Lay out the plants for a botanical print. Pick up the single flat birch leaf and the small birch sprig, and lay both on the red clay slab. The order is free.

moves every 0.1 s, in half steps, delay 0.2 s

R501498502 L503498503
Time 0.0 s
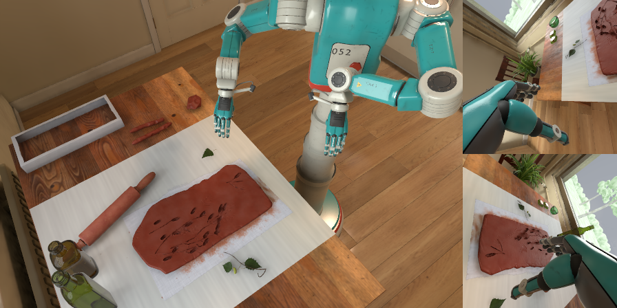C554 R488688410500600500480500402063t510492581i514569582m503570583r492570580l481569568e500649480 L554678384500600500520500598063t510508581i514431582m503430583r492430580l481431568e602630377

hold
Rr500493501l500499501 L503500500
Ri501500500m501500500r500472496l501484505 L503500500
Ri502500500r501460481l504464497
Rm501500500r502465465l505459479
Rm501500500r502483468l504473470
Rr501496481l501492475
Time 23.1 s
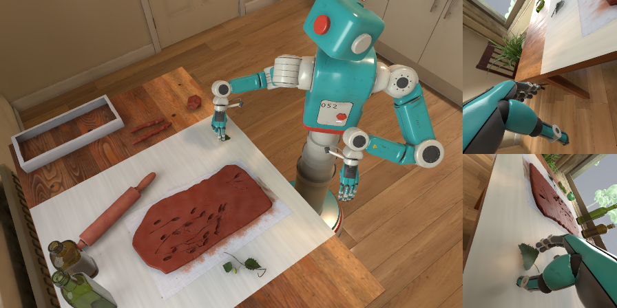C554 R479740446498600495486495401048t510502582i516560583m504560583r494526544l486526539e529706481 L571729379500600500520500598063t510508581i514431582m503430583r492430580l481431568e627705393

hold
R502502499503500497500t500499500i500501500m500501500
R502504496506502498500
R500506497504502499500
R500504497
R500502500
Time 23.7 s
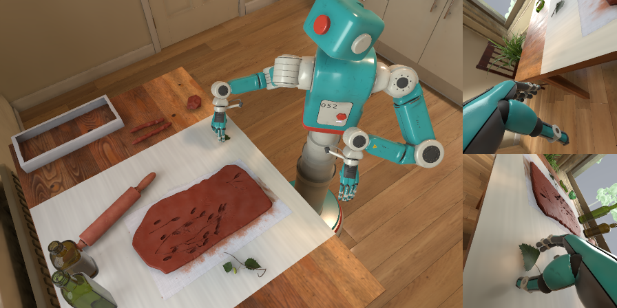C554 R479741446500600497486497401049t510502582i516560583m504561583r494526544l486526539e529706481 L571729379500600500520500598063t510508581i514431582m503430583r492430580l481431568e627705393

hold
hold
hold
Rt500502500i500499500m500499500r500500499
Ri500498500m500498500r499500500
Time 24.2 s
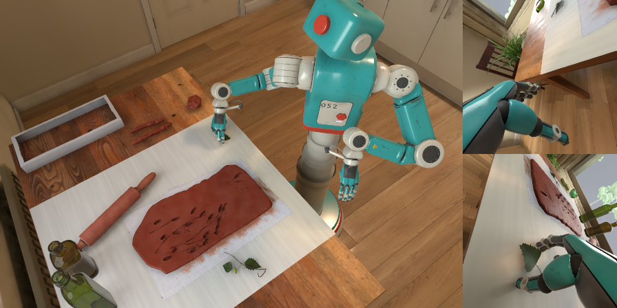C554 R479741445500600498485498401049t510502582i516560583m504561583r494526544l486526539e528706480 L571729379500600500520500598063t510508581i514431582m503430583r492430580l481431568e627705393

Ri500499500m500499500r500500499
Rt500499500r500501500
Rt500502500i500499500m500499500
Ri500497500m500497500
Rt500502500i500499500m500499500
Ri500498500m500498500
Rt500502500
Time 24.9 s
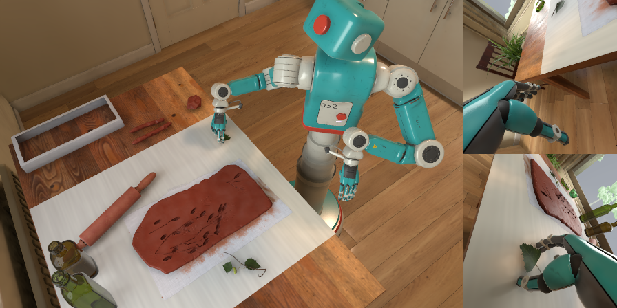C554 R479741445500600498485498401045t510504582i516558583m504559583r494527543l486525539e528706480 L571729379500600500520500598063t510508581i514431582m503430583r492430580l481431568e627705393

Ri500497500m500497500r500499500
Ri500499500m500498500
Ri500499500
Rt500502500i500499500m500499500
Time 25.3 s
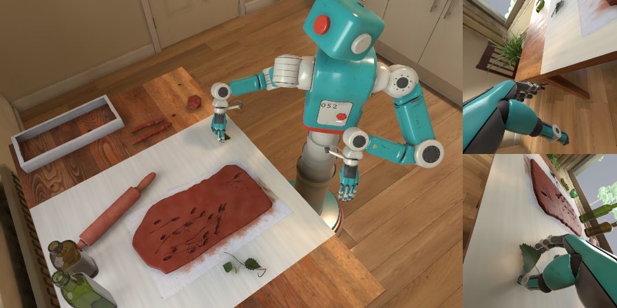C554 R479741445500600498485498401041t510506582i516556583m504557583r494527543l486525539e528706480 L571729379500600500520500598063t510508581i514431582m503430583r492430580l481431568e627705393

Rt500503500i500498500m500498500
Rt500502500
Rt499500500i500499500m500499500
Rt500502500i500499500m500498500
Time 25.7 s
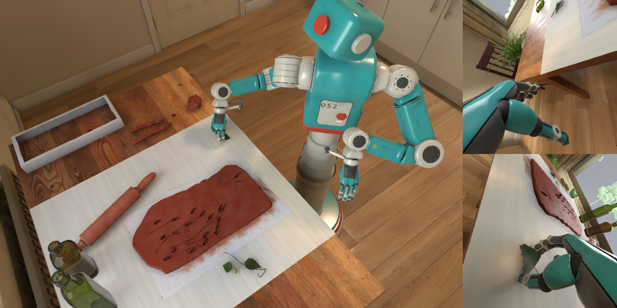C554 R479741445500600498485498401037t510507582i516555583m504555583r494526543l486525539e528706480 L571729379500600500520500598063t510508581i514431582m503430583r492430580l481431568e627705393

Ri500499500r500501499l500500499
hold
Rt500503500i500496500m500497500r500500501l501500500
Ri500498500r500500501
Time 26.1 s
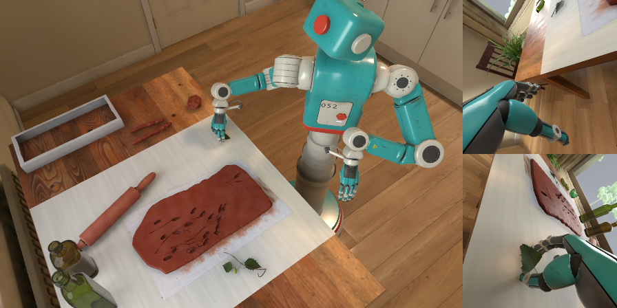C554 R479741445500600498485498401034t510509582i516553583m504553583r494526543l486525539e528706480 L571729379500600500520500598063t510508581i514431582m503430583r492430580l481431568e627705393

Rt500504500i500496500m500496500
Rt500503499m500498499
Rt500501500i500499500
Rt500503499i500498499m500498499r500500499
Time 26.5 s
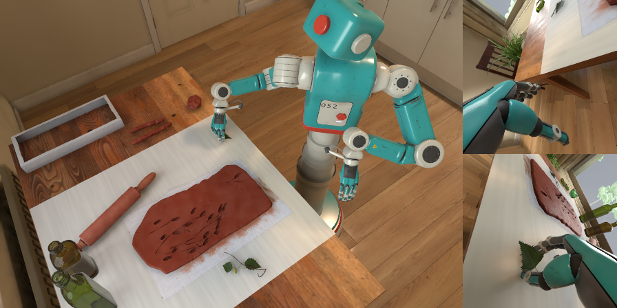C554 R479741445500600498485498401028t510512582i516550583m504550583r494527544l486525539e528706480 L571729379500600500520500598063t510508581i514431582m503430583r492430580l481431568e627705393

Ri500499500m500498500l500500499
hold
Rm500500501l500501500
Rt500502500i500498500
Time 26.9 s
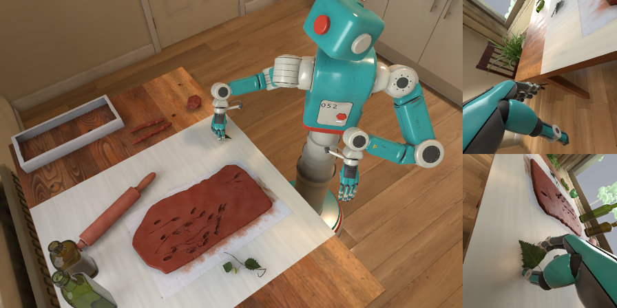C554 R479741445500600498485498401023t510515582i516548582m504547582r494527543l486525539e528706480 L571729379500600500520500598063t510508581i514431582m503430583r492430580l481431568e627705393

R501498502502500499500t500503500m500499500r500500499l500500499
R503496503504500499500t500501500m500498499r500500501l500500501
Rt500502500i500498500m500497499r499500500l500500499
Rt499500500i500499500m500499500r500500501l500500501
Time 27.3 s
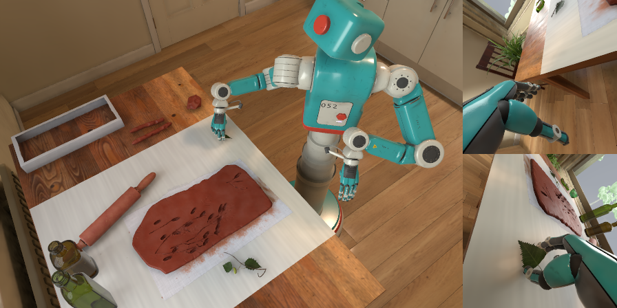C554 R479741445500600499485499401019t510518581i516546583m504547583r494527542l486526538e528706481 L571729379500600500520500598063t510508581i514431582m503430583r492430580l481431568e627705393

Rt500502500i500498500m500499500r500500499
Rt500501500r500500501
Rt500503500i500498500m500499500r500500499l500500499
Rt500501500r500500501l500500501
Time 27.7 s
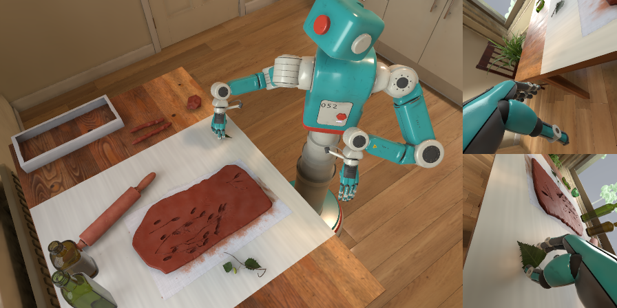C554 R479741445500600500485500401017t510518581i516545583m504545582r494527543l486526539e528706481 L571729379500600500520500598063t510508581i514431582m503430583r492430580l481431568e627705393

Rt500502500i500498500m500498500r500500499l500500499
Rt500502500i500497500
R501498502503500500500r500500498l500500498
R501496502504500499500t500503499m500498499
